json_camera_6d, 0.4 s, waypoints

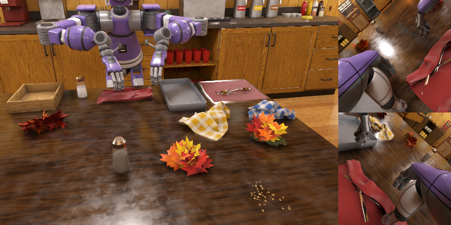R -244 -129 1245, 1 90 44, 51 37 -78, 68, tips 15 4 125, 21 88 126, 4 87 126, -13 88 122. L -64 -158 1278, 0 90 43, 17 -43 89, 65, tips 15 -7 125, 21 -88 126, 4 -86 126, -13 -86 122. Base. Camera 1258, 0 -90 -44
{"right": {"position": [-0.244, -0.129, 1.245], "rotation": [0.861, -0.226, 0.456, 0.509, 0.373, -0.775], "gripper": 0.068, "thumb": [0.015, 0.004, 0.125], "index": [0.021, 0.088, 0.126], "middle": [0.004, 0.087, 0.126], "ring": [-0.013, 0.088, 0.122]}, "left": {"position": [-0.064, -0.158, 1.278], "rotation": [-0.986, -0.071, 0.149, 0.165, -0.428, 0.889], "gripper": 0.065, "thumb": [0.015, -0.007, 0.125], "index": [0.021, -0.088, 0.126], "middle": [0.004, -0.086, 0.126], "ring": [-0.013, -0.086, 0.122]}, "base": [0.000, 0.000, 0.000]}

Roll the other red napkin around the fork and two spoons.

{"right": {"position": [-0.246, -0.121, 1.248], "rotation": [0.867, -0.224, 0.445, 0.498, 0.375, -0.782], "gripper": 0.063, "thumb": [0.015, 0.007, 0.125], "index": [0.021, 0.085, 0.126], "middle": [0.004, 0.086, 0.126], "ring": [-0.013, 0.085, 0.122]}, "left": {"position": [-0.096, -0.135, 1.274], "rotation": [-0.988, -0.068, 0.138, 0.154, -0.432, 0.889], "gripper": 0.060, "thumb": [0.015, -0.012, 0.125], "index": [0.021, -0.084, 0.126], "middle": [0.004, -0.084, 0.125], "ring": [-0.013, -0.085, 0.122]}, "base": [0.000, 0.000, 0.000]}
